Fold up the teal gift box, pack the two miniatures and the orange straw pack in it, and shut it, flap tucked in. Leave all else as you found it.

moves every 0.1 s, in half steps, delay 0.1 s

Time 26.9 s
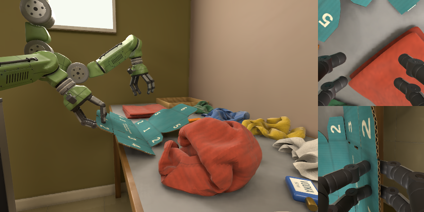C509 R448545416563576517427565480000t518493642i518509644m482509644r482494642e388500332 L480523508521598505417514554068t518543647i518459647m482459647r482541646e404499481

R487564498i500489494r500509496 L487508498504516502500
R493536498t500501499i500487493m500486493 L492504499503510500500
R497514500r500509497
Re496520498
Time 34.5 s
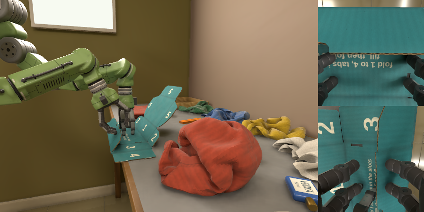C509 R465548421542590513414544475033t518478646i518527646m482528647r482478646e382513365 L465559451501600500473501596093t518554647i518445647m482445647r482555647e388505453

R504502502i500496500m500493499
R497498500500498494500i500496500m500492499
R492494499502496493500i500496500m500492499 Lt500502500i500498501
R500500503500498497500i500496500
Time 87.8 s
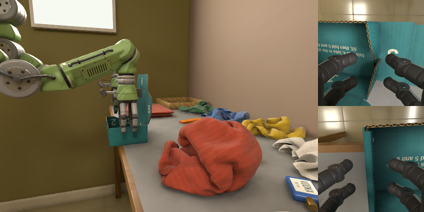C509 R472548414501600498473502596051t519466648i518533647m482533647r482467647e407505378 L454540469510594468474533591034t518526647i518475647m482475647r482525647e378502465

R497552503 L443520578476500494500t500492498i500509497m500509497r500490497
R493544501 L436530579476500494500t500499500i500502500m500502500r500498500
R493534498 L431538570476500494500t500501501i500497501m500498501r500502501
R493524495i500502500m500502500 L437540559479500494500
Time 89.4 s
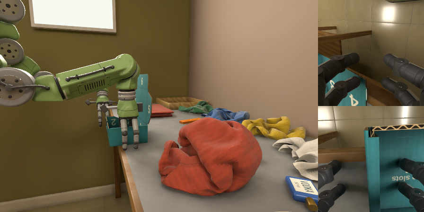C509 R473559414500600504472496596075t519454646i518545646m482547647r482455646e406509376 L428562494517579441478561576031t518523647i518477647m482477647r482523647e366509474

Rt500501501m500498500r500498501 L502498477500498500500
Rm500497500r500497501 L507498465
R493522495 L515500456498498501500
Ri500506501m500497500r500497501 L520494459
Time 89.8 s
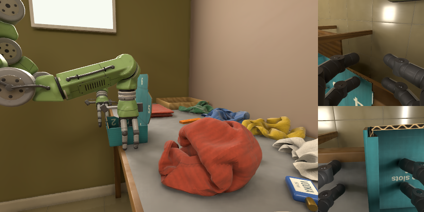C509 R473559414500600504472496596075t519454647i518545646m482548647r482455646e406509376 L429562490518579441477561576031t518523647i518477647m482477647r482523647e364510472

Rm500497500 L515486471
Ri500507502m500497500r500497501 L510466484
Rm500497500 L505444488
Rm500497500 L505428485
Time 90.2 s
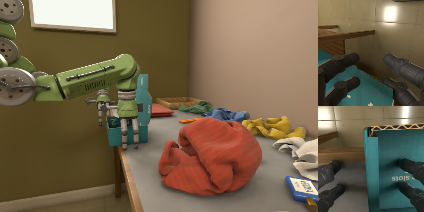C509 R473559414500600503472497596074t519454647i518545646m482547646r482455646e406509376 L432558483518579441477562575031t518523647i518477647m482477647r482523647e364509469

Rm500499500r500497501 L509424477
Ri500508501m500501500 L513428466
Rr500496501 L514432454r500498499
Ri500509501e493508498 L519440445500500500500r500497499e497468484
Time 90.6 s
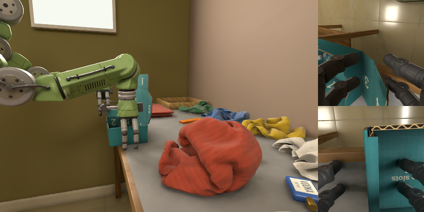C509 R473559414500600504472497596074t519454647i518545647m482545646r482455647e406509376 L434543479518579441477561575031t518523647i518477647m482477647r482526647e363503467

L526450438503500500500r500496499
L536464435505500503500r500496499
Ri500509501 L545476433508502503500r500496499
Rr500495501 L548486436513502502500r500496499
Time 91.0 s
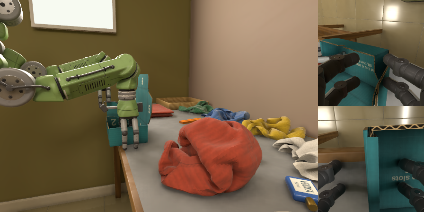C509 R473559414500600503472497596074t519454647i518545647m482546646r482455647e406509376 L439532466517581444476559577031t518523647i518477647m482477647r482524647e364498464

Ri500510501 L543496440514500504500
L532500457510500502500
Rr500494500 L517502486506500500500
L501502520499500498500
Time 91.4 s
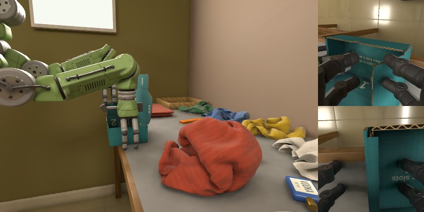C509 R473559414500600503472497596075t519454647i518545647m482546646r482455647e406510376 L448530455515586451475551582031t518523647i518477647m482477647r482523646e369498462

Ri500510501 L492504552494500500500r500498500
Ri500511501 L490510572493500498500
Rr500493500 L492518580493500498500
L495528578493500498500r500500501
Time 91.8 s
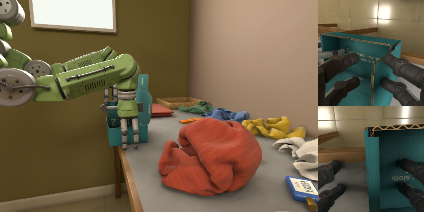C509 R473559414500600504472497596075t519454647i518545647m482546646r482455647e406510376 L447531463516585449475553581031t518523647i518477647m482477647r482521646e369497464

L500538571
L503532563r500501500
L505514556r500501500
Ri500512500 L507494552
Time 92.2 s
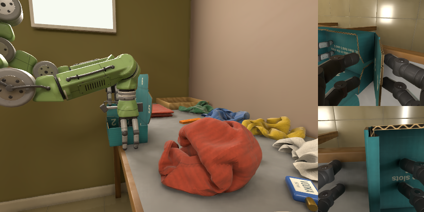C509 R473559414500600504472496596075t519454647i518545647m482546646r482454646e406510376 L446538479516583446476556579031t518523647i518477647m482477647r482522647e373498471

Ri500512501 L508482546r500501500
L505482540t500502500i500498500m500498500r500503500
Rr500493501 L500496534
L496510532t500503500i500497500m500496500r500504500
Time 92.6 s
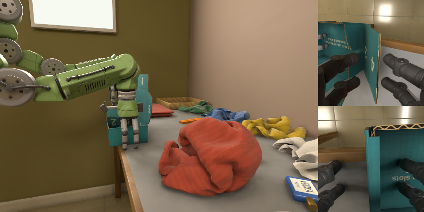C509 R473559414500600504472497596075t519454647i518545646m482546646r482454646e406510376 L447535489516583446476556579031t518524647i518476647m482477647r482523647e377494477

L491520536e504510517
Ri500512500e493504498 L493524535i500498500e504518517
L494526526e502516512
L497520515e500506506
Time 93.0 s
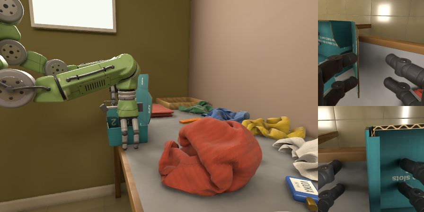C509 R473559414500600503472497596075t519454647i518546647m482546646r482454647e406510376 L446539497516583446476556579037t518527647i518474647m482473647r482527647e378496481

L498512504
Rr500494500
hold
Ri500509501r500494500
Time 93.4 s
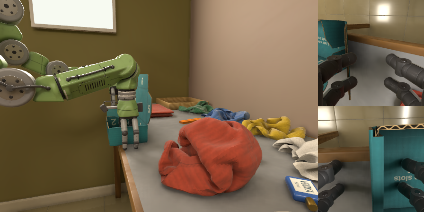C509 R473559414500600503472497596077t519454647i518548646m482546646r482453647e406510376 L445542499516583446476556579038t518527647i518473647m482473647r482527647e378497482

Ri500508501
L502502499
Ri500507501 L500512497
L502522493
Ri500506501r500495501 L506512479
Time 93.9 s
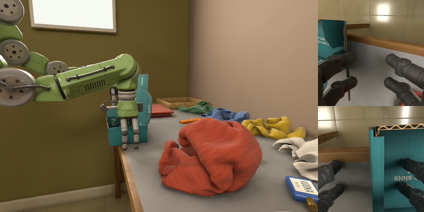C509 R473559414500600503472497596077t519454647i518548646m482546646r482453646e406510376 L446543499516583447476556579038t518527647i518473647m482473647r482527647e378497481

L513492463
Ri500506501 L516482445
Ri500506501 L520478433
L521482427
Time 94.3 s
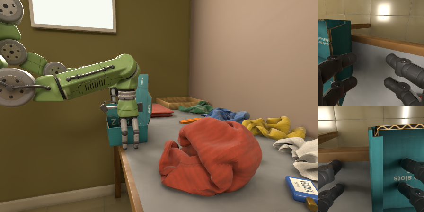C509 R473559414500600503472497596077t519454647i518548646m482546646r482453647e406510376 L448542492516583447476556579037t518527647i518473647m482473647r482527647e377498478

Ri500505501r500496500 L523488425
L521498427
Ri500504501 L523506428503500500500
L521518432507500502500
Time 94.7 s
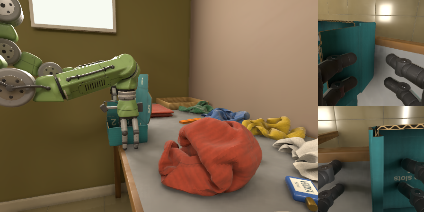C509 R473559414500600503472497596077t519454647i518548646m482546646r482453647e406510376 L452540476516583447476556580037t518527647i518473647m482473647r482527647e377499471

L519526439511500504500
Ri500503501 L514526454515500505500
Rr500497501 L508518469521500506500i500497501m500497501
L506512482528500508500i500497501m500497501
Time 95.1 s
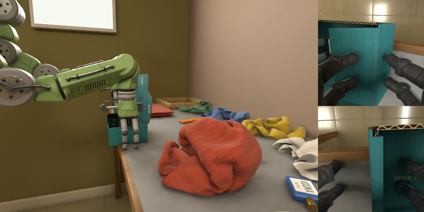C509 R473559414500600503472497596077t519454647i518548646m482546646r482453646e406510376 L456544465514588454474548584035t518527647i518475646m482475646r482527647e377502466

L504510489535500510500i500497501
Ri500502502r500497501 L503508492536500511500m500499500
L503508492536500511500m500501500
Ri500501502r500498501 L503510492537500510500i500498500
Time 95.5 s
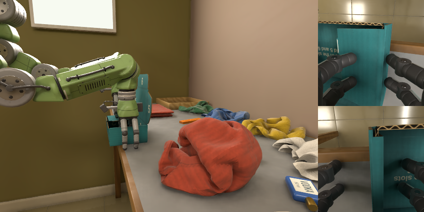C509 R473559414500600503472497596077t519454647i518548646m482546646r482453647e406510376 L457546462507596475472526592038t518527647i518473647m482472647r482527647e379501461

L502510493537500510500e516504476
L502510493536500511500i500500499e518502474
Ri500500501 L500510494536500511500i500501500e520500475
Re493498498 L502512496536500511500
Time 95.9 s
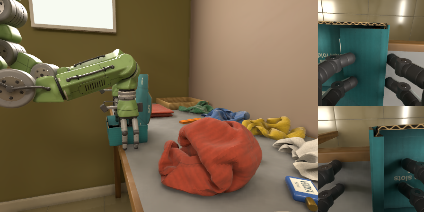C509 R473559414500600504472497596077t519454647i518548647m482546646r482454647e406510376 L457548462500600501471499596039t518527647i518471647m482473647r482527647e382501456

L502512496536500511500t500497500i500502500m500503500r500497500
Ri500499501 L500510497532500510500t500495500i500505500m500505500r500495500
Ri500499501 L499510498525500508500t500499500i500505500
Ri500498501r500498500 L498506501514500504500i500505500m500499500r500500499
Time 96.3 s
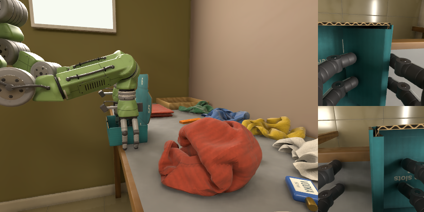C509 R473559414500600503472497596077t519454647i518548647m482546646r482453647e406509376 L457550462492596526472473592036t518526647i518473647m482474647r482526647e386500451

L498504504t500495499i500504499m500504499r500494499
L498502507t500492498i500508497m500509497r500490497
Ri500497501 L497500508497500500500
Rr500499501 L497500508t500494498i500508498m500508498r500492498
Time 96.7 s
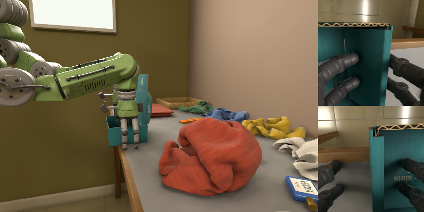C509 R473559414500600503472497596077t519454647i518548646m482546646r482453646e406509376 L457550462491594532472466590030t518523647i518477646m482477646r482523646e387500450

L498500507497500500500i500506499m500507499r500493498
Ri500496502 L498500507t500494499i500508499m500509498r500491498
L498500507t500493498i500510497m500510497r500490497
Rr500500501 L500500506500500500500t500493498i500511497m500512496r500490497
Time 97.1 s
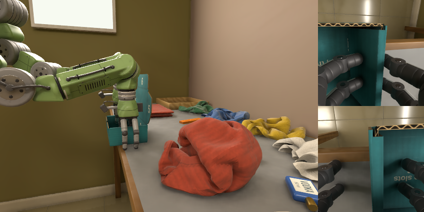C509 R473559414500600503472497596077t519454647i518548646m482546646r482453646e406509376 L456550464491595530472469591019t518517645i518482645m482482645r482517645e386500451

Lt500493498i500513496m500513496r500489497
Ri500495502 Lt500493498i500514495m500515495r500489496
L498500501500500500500t500492497r500487495
Ri500494501r500500501 Lt500491496i500515494m500516493r500486494
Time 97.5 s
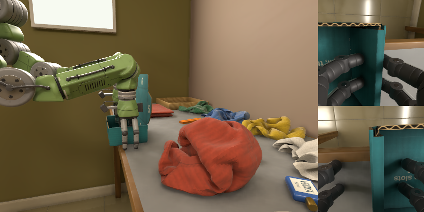C509 R473559414500600504472497596077t519454647i518548647m482546646r482453646e406509376 L456550464491595529472469591016t518515645i518483645m482483645r482515645e386500451

Lt500490496i500516494m500517493r500485494
Ri500494501 Lt500489495i500517493m500518492r500483493
Rr500501501 Lt500488495i500518492m500518492r500482492
Ri500493501 Li500519492m500519492r500481491
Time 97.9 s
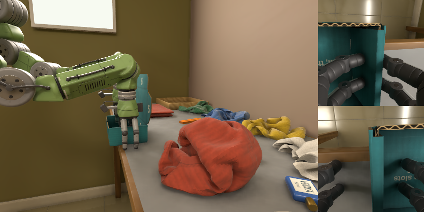C509 R473559414500600503472497596077t519454647i518548647m482546646r482453647e406509376 L456550464491595529472470591015t518515645i518484645m482485645r482515645e386500452

Lt500486494m500520491r500479490
hold
Ri500492501
Rr500502501
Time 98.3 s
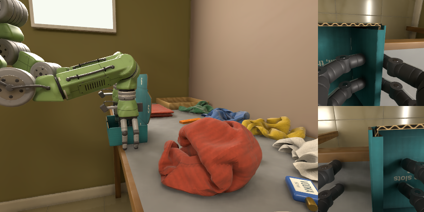C509 R473559414500600503472497596077t519454647i518548646m482546646r482453647e406509376 L456550464492595528472470591014t518515645i518485644m482485644r482515645e386500452

hold
Ri500492501 Lm500516493
Rr500503501
hold
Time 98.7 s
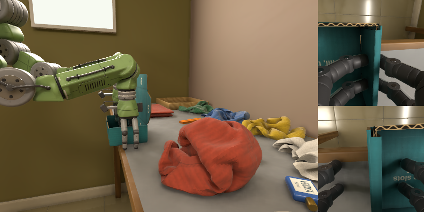C509 R472559414500600503472497596076t519454647i518547646m482546646r482452647e406509376 L456550465491595529472470591005t518511644i518490643m482490642r482511644e386500452

hold
Ri500492502r500504501
hold
Ri500491502 Li500512494m500512495r500484492
Rr500505500 Lt500492496i500510495m500511496r500486493
Lt500495497i500507497m500507498r500489495
Ri500491501 Lt500496499i500505499m500505499r500491497
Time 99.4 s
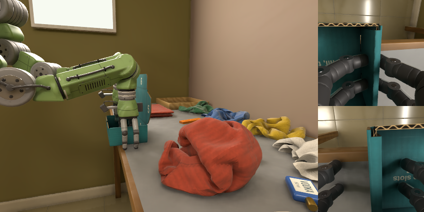C509 R472559414500600504472497596076t519454647i518547647m482546646r482452647e406509376 L456550465491595529472469591005t518511644i518490643m482490643r482511644e386500452

Rr500506501 L500504497t500497498i500503499m500503499r500493497
L499508498t500497499i500502500m500502500r500494498
L496512501t500498499i500501500m500501500
L493518501r500495498
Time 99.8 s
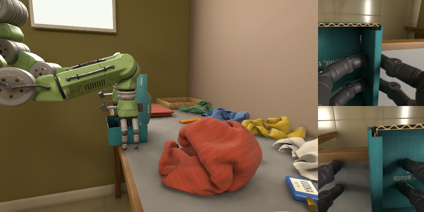C509 R473559414500600504472496596076t519454647i518547647m482546646r482453647e406509376 L456551465491595530472469591007t518512644i518489644m482490643r482512644e386500452

Ri500490501r500506501 L494522500i500501500m500501500
L497520500t500499499i500501500m500501500
Rr500507501 L498518501
L498518501t500499500r500496499
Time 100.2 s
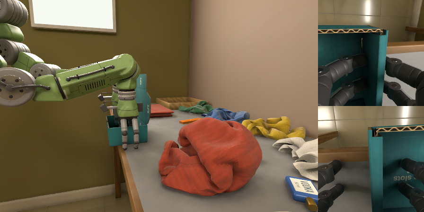C509 R473559414500600504472497596076t519454647i518547647m482546646r482453647e406509376 L455554465491595530472469591008t518512644i518489644m482489644r482512644e385502452

L500518500i500501500
Ri500489500r500507500 L500516500m500501500r500497499
Li500501500r500499500
L500502500t500500499i500499500m500499500r500500499
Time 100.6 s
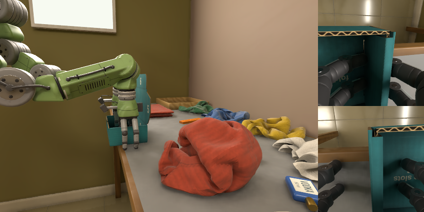C509 R473559414500600503472497596077t519454647i518547646m482546646r482453647e406509376 L455557465491595529472469591008t518513644i518488644m482489644r482512644e385503452

Ri500488501 L502498499t500501500r500501500
Rr500507501 L502496499t500502500i500498500m500498500r500502500
Ri500488501 L502492499t500503500i500497500m500497500r500502500
L503492497t500505500i500496500m500496500r500504500
L504484499497500500500i500494500m500495500r500505500e504500502
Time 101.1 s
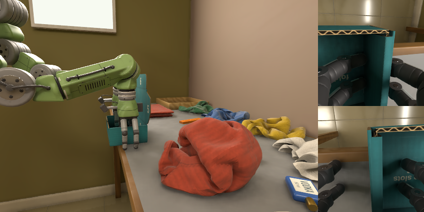C509 R473559414500600503472497596077t519454647i518547646m482546646r482454646e406509376 L455556465491595530472469591012t518515644i518486644m482486644r482514644e385502452

Ri500487501 L506470500493500498500t500505501i500493501m500493501r500506501e504496505
L507454502489500496500t500505502i500494502m500494502r500506502e504490507
Rm500501501 L507446502487500498500i500495502m500495502r500505502
L506452492490500498500t500503501
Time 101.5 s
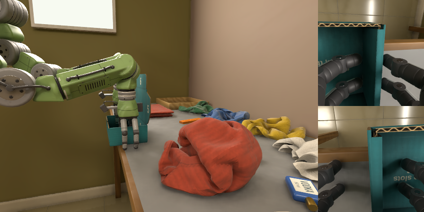C509 R473559414500600503473497596077t519454647i518547646m482546646r482454646e406509376 L457550464493597525472474592025t518520645i518479645m482480645r482520645e385501452

Ri500487501 L507464481493498498500t500502501m500498501r500502501
Ri500487501 L511482472
L512494468
Ri500486501 L508500475m500499500
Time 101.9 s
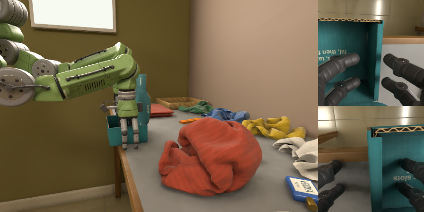C509 R472559414500600504473497596076t519454647i518547647m482545647r482454647e406509376 L458542461494598520471479593031t518524647i518477646m482477646r482523647e387497452

hold
Rm500502500
hold
hold
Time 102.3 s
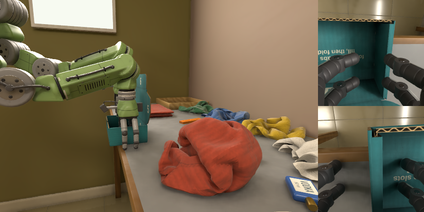C509 R472559414500600504473496596076t519454647i518547647m482546647r482454647e406509376 L459542458494598520471479593031t518524647i518477646m482476646r482524647e388497451

L500512500
L497524500
Ri500485500 L494532500
Ri500489500m500500499 L492532499
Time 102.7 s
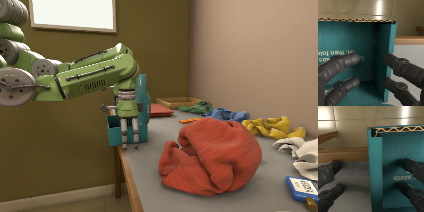C509 R472559414500600504473497596076t519454647i518547647m482547647r482454647e406509376 L459544458494598520471479593031t518524647i518477646m482476646r482523647e388498451

R496514495t500504500i500493500m500496500r500506500 L490534501r500501500
R497504497496498501500i500495500r500505500
R500486500498496501500i500495500m500495500r500505500 Li500502500m500503500r500498500
R503466503501496502500t500504500i500495500m500495500r500505500 Lt500496500i500508498m500508498r500493498
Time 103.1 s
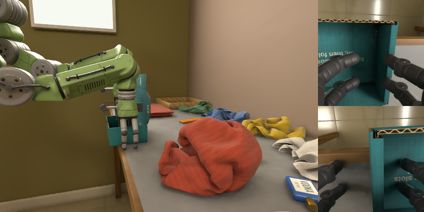C509 R472559414500600503472497596072t519457647i518545647m482545647r482458647e406509376 L459545458494597522471477593031t518524645i518477646m482476646r482523646e388498451

R498458507507498502500t500504500i500495500m500495500r500505500 Lt500493499i500513496m500513496r500487496
R492468506508498503500t500505500i500495500m500495500r500505500 Lt500500501i500497500m500497500r500503500
R494482505t500505500i500495500m500495500r500505500 Lt500500502i500493502
R500492503503500500500t500505500i500495500m500495500r500505500 Lt500501503
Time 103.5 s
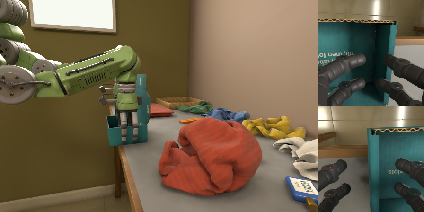C509 R472552415498600507471492595062t519462647i518539647m482539647r482463647e407508376 L459545458493597522471477593022t518523644i518485644m482485644r482515644e388498451

Rt500505500i500495500m500495500r500505500 Lm500496501r500504501
Rt500505500i500495500m500495500r500505500 Lt500500503
Rt500506500i500495500m500495500r500505500
Rt500506500i500495500m500495500r500505500 Lt501500503
